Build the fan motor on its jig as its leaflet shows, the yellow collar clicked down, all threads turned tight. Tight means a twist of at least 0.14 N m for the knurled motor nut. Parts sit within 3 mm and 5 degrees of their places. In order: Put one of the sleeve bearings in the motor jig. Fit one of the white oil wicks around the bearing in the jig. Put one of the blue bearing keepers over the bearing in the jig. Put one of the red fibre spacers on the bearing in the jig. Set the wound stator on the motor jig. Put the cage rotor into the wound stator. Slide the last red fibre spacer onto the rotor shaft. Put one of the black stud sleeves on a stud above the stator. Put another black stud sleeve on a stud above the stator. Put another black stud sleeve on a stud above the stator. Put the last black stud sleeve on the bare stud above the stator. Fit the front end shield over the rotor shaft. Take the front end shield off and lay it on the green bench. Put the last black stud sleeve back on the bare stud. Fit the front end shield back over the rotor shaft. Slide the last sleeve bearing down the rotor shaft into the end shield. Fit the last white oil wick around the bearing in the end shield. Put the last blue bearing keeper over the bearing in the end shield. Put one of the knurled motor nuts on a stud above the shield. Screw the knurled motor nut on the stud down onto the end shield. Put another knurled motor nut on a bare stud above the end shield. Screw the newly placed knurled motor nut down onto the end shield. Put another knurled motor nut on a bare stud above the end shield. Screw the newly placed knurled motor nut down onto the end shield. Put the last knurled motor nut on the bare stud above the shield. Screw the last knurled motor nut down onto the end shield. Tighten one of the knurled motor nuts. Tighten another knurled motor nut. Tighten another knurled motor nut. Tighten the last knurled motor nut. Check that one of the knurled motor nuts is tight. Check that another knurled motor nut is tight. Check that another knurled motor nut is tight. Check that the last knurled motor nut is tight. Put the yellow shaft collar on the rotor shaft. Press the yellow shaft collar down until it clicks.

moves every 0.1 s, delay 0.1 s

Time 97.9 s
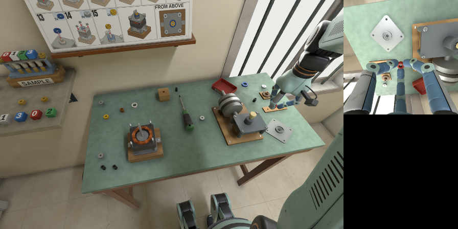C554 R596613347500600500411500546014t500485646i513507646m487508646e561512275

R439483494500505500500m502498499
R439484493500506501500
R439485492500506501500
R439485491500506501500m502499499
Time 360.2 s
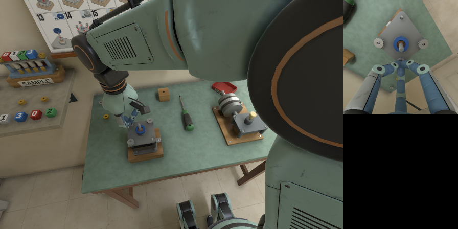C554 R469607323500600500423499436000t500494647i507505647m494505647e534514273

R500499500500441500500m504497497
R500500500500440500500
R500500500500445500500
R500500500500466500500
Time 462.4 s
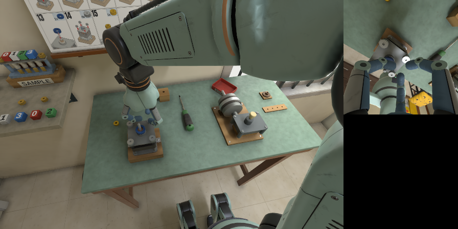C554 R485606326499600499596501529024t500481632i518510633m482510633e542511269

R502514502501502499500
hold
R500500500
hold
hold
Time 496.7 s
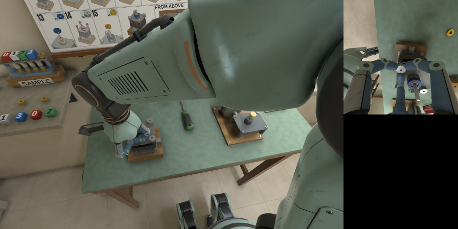C554 R472613307500600500524500597015t500485632i514508632m487507632e539511267

Rt500511491i483490487m516491486
hold
R500500500500501500500
R500500500500508500500t500512491i482490486m518491485
R500500500500514500500t500511492i483490487m517491487
R500500500500516500500t500510493i484491488m515492488
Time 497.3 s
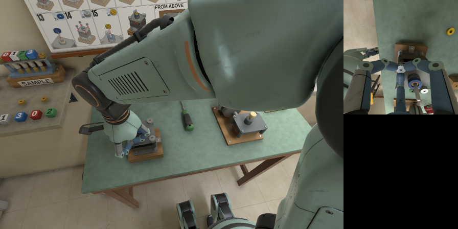C554 R472613307500600500532500595015t500485632i514507632m487508632e539511267

R499500500500516500500t500511492i482491487m515490487
R499500500500515500500t500513491i480491485m517489485
R499500500500514500500t500514489i478490482m519487482
R499500500500513500500t500515489i476490481m519486481
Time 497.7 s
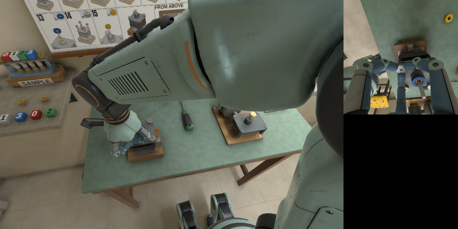C554 R472613307500600500552500585015t500485632i515506632m488509632e539511267

R499500500500512500500i476491481m519485481
R499500500500511500500
R499500500500509500500
R500500500500509500500
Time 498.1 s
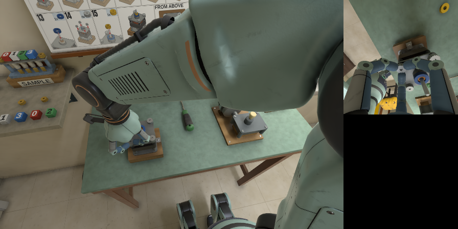C554 R472613306500600500565500576015t500485632i515506632m488510632e539511267

R500500500500509500500
R499500500500508499500i475492481m518484481
R499500500500508499500
R500500500500508500500
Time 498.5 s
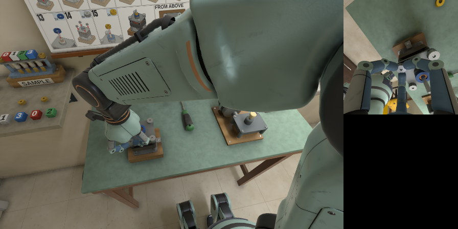C554 R472613306500600500574500568015t500485632i516505632m489510632e538511267

R500500500500507500500
Ri474494480m517482480
R500500500500502500500
hold
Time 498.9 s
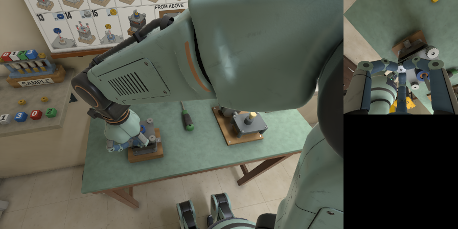C554 R472613306500600501578500562015t500485632i516505632m489511632e539511267

hold
Rt500508494i486495491m510491491
Rt500501500i499500500m501500500
Rt500498500i502501500m498501500
Rt500496500i504502500m496502500
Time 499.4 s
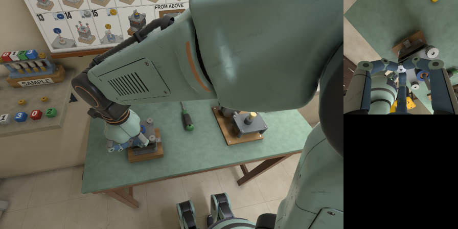C554 R472613306500600501579500562017t500484632i517505633m489512633e539511267

R500501501t500496500
hold
Ri500502500m498500500
Ri498503500m498498500
Rm498498500
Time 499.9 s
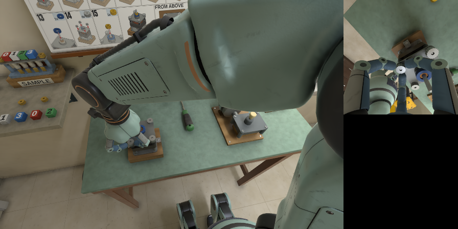C554 R472613307500600500579500561024t500480632i519507632m485512632e539511267

Rm498498500
Ri499501500
hold
hold
R500488500
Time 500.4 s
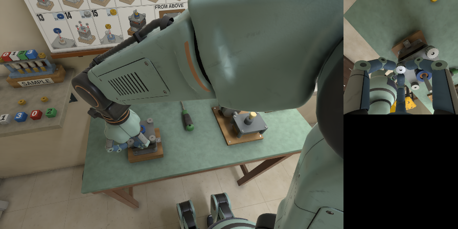C554 R472613307500600500579500561024t500480632i518510632m483510632e539511267

R500476500
R503471504500502500500
R507473510499506500500
R516482524499513500500
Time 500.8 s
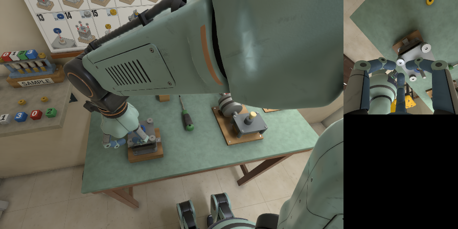C554 R473604308500600500580500560024t500480632i518510632m483510632e542509265

R524494535500520500500
R526507539500522499500
R523517534500519499500
R515521522501512500500
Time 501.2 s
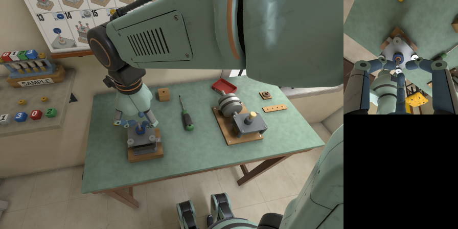C554 R483603322500600499594500535024t500480632i517510632m483510632e542510268

R507521510501506500500
R502513502
hold
R500500500
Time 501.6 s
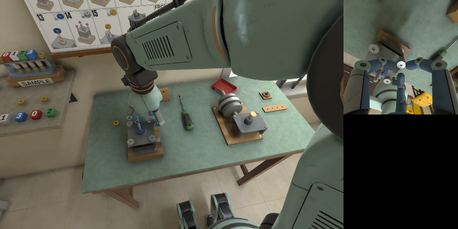C554 R486610326500600500596500527024t500480632i517510632m483510632e542511270

hold
R500501500
R500504500
R500508500
R500509501
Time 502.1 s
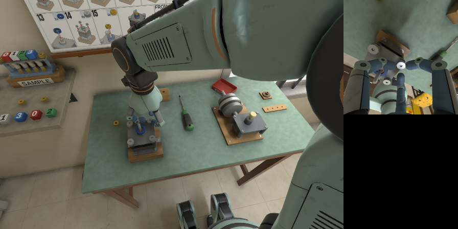C554 R486611326500600500596500527024t500480632i517510632m483510632e541511271

R500507501
R500504500
R500502499t500505500i496498500m504498500
hold
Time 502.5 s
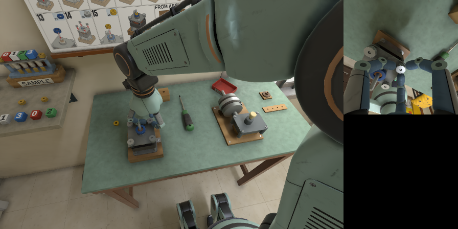C554 R486613327500600500596500527024t500480632i517510632m483510632e540512271

Ri496498500m504498500
Rt500499500i500500499m504497500
Rt500502498i495497497m504497497
Rt500509493i487492490m512493490
Rt500513492i483490487m515491487
hold
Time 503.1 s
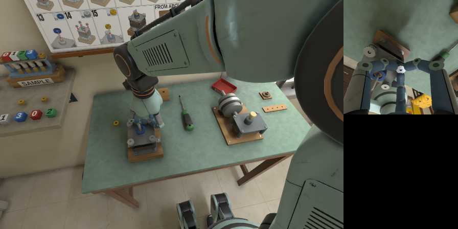C554 R486614327500600500596500527015t500485631i514508632m487507632e540512271

Rt500511493i485491488
Rt500512492i484490487m516491487
R500500500500501500500t500513491i482489485m518490485
R500500500500507500500t500515490i480488483m520489483
R500500500500514500500t500515489i479487481m520488482
R500500500500516500500
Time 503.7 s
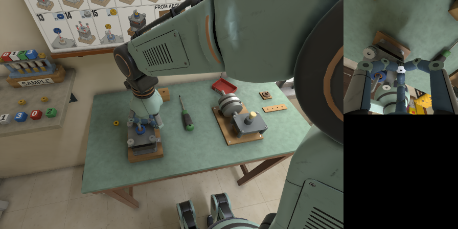C554 R486614326500600500599500517015t500485631i515507632m488508631e540512271

R500499501500516499500
R500499501500515499500
R500500501500514500500
R500500501500513500500i476490481m518486482
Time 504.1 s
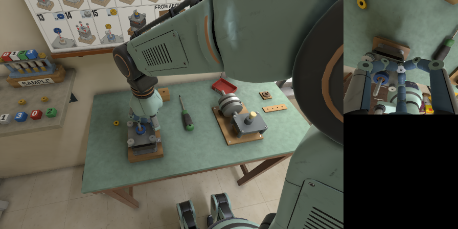C554 R486614326500600500600500495015t500485632i516506632m489509632e540512272

R500500501500512500500
R500500501500510500500
R500500501500510500500
R500500501500509500500i475492481m517484482
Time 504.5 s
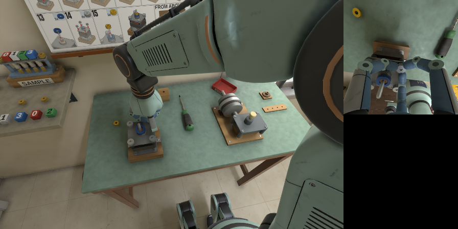C554 R486614327500600500598500480016t500485632i516505632m489510632e540512271

R500500501500509500500
R500500501500509500500i475493481m516482482
R500500501500508500500
R500500500500507500500i474495480
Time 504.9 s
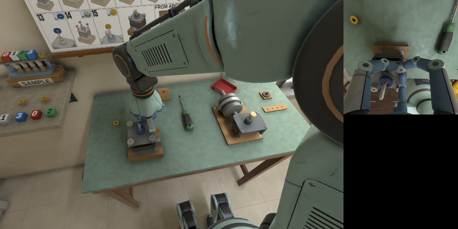C554 R486613327500600500595500469016t500485632i516504632m490511632e540512272

R500500500500507500500
R500500500500505500500m515480481
hold
Ri474497481m515479481
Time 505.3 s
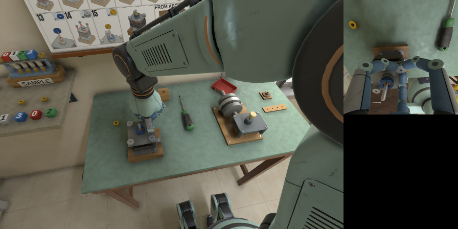C554 R486613327500600500593500463016t500485632i516504632m490512632e540512271

hold
R500500500t500512492i479495485m514484485
Rt500504497i492499496m505494496
Rt500499500i501500500m499500500
Rt500497500i503502500m497502500
Rt500496500i504502500m496502500
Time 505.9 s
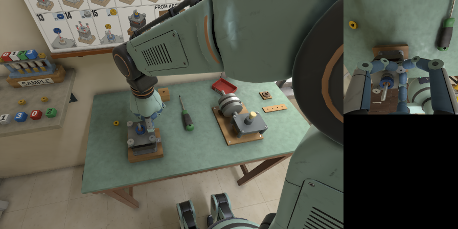C554 R486613327500600500593500463018t500483632i517503632m489513632e540512271

Rm497501500
Ri501502500m498500500
Ri499503500m497498500
R500500500500497500500t500499501i498504501
R500500500500482500500m497498501
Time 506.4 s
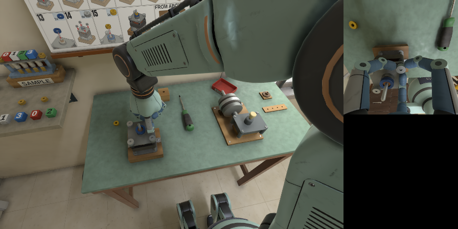C554 R486614327500600500593500463024t500480632i519507632m485512632e540512271

R500500500500465500500m498498501
R500500500499460500500
R500500500499463500500i500501500
R500500500500475501500
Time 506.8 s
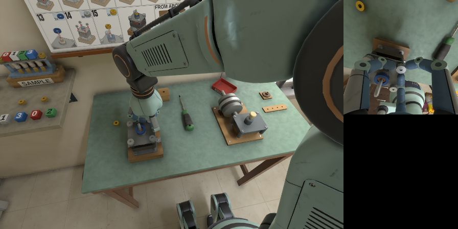C554 R486613327501600500600500510025t500479633i518509633m482510633e540512272

R500500500500487501500t500505500i495498500m505497500
hold
Rt500505500
Ri499500499m501500499
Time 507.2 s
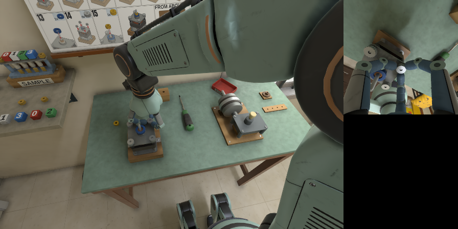C554 R486613327500600500596500528018t500484633i515509634m486508633e540512271

Rt500504496i492495494m508496494
Rt500510492i485491488m515491488
Rt500514489i480488482m520488483
Rt500513491i481489484m519489485
R500499500500501500500
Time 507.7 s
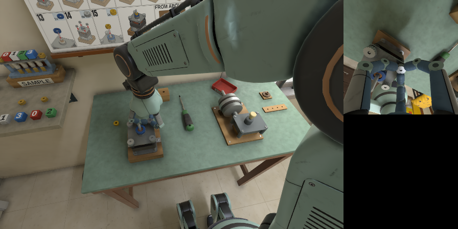C554 R486614327500600500596500527015t500485632i514508632m487507632e540512271

R500499500500507500500
R500499500500514500500
R500499500500516500500
R500499500500516500500
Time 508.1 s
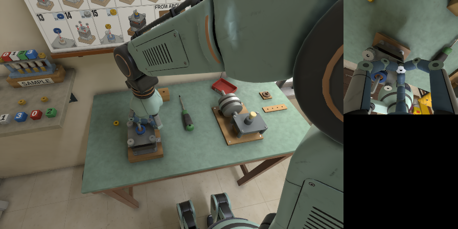C554 R486614326500600500599500511015t500485632i515506632m488508632e540512271

R500499501501515500500
R500499501501514500500
R500499501500512500500i478492484m516487485
R500499501500511500500
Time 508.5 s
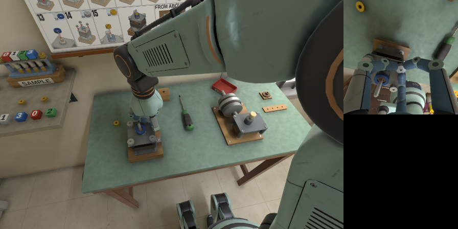C554 R486614327500600500600500491015t500485632i516505633m489510632e541512271

R500500501500511500500
R500500501500510500500t500513490i477494483m515485484
R500500501500509500500
R500500501500509500500
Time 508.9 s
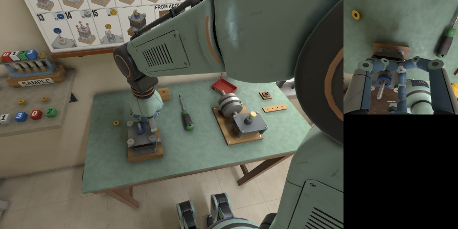C554 R486614327500600500597500477016t500485632i516504633m490511632e540512271

R500500501500508500500i476496483m514483484
R500500500500508500500
R500500500500508500500
R500500500500507500500i476498483m513481484
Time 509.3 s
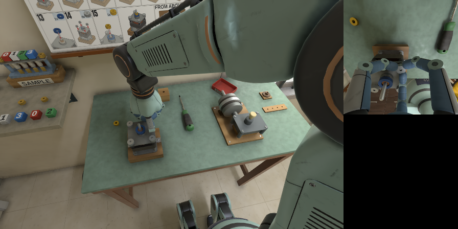C554 R486614327500600500594500466016t500485632i516503632m489512632e540512271

R500500500500504500500
R500500500500502500500i476499483m513480483
hold
Ri475500483m513479483
Rt500510493i481497487m512485487
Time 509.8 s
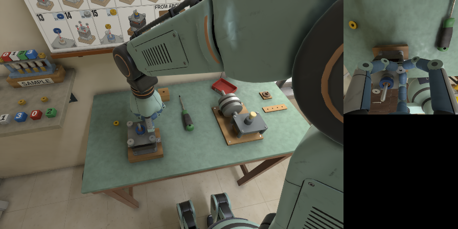C554 R486614327500600500593500463015t500485632i515504632m489512632e540512271

Rt500504498i493499497m504494497
Rt500499500i501500500m499500500
Rt500497500i503501500m497502500
Rt500496500i504503500m496502500
hold
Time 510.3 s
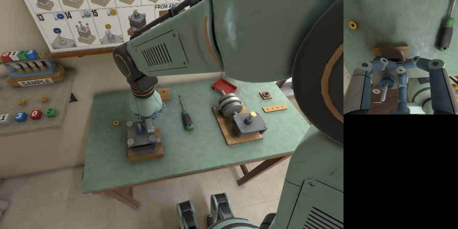C554 R486614327500600500593500463021t500482632i518504632m487513632e540512271

hold
Ri500502500m498499500
Ri499503500m498497500
Rm498497500
Ri499502500m498498500
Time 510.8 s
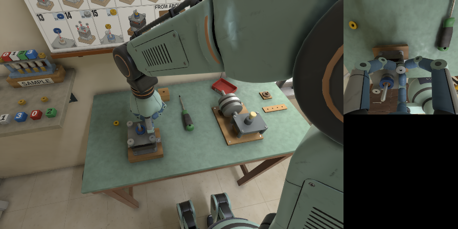C554 R486614327500600500593500462024t500480632i518508633m484512633e540512271

Ri499502500m499499500
hold
R500498500
R500492500
R500486500
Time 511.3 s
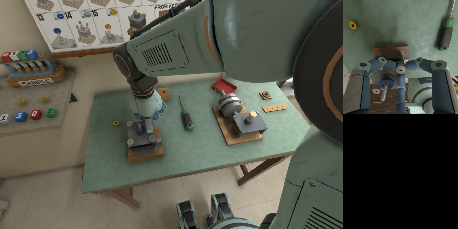C554 R486613327500600500593500462024t500480632i517510633m483511633e541512271

R500483500
R500483500
R500489500
hold
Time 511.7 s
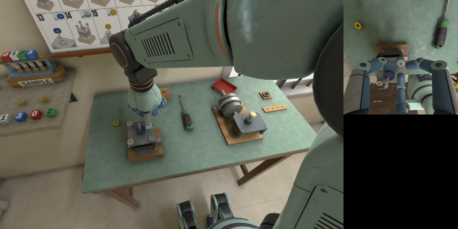C554 R486606327500600500593500462024t500480632i517510633m483511633e542511269

hold
hold
Rt500497502i502501502m497501502
Rt500484511i514508511m486507511
Rt500463517i533519517m467519517
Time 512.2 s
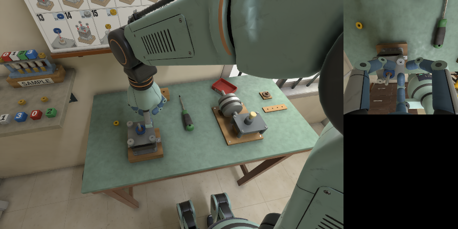C554 R486606327500600500593500462032t500476636i520512636m479512636e542511269

Rt500449513i546527512m454526512
Rt500458504i541523503m459524503
Rt500472497i525514497
hold
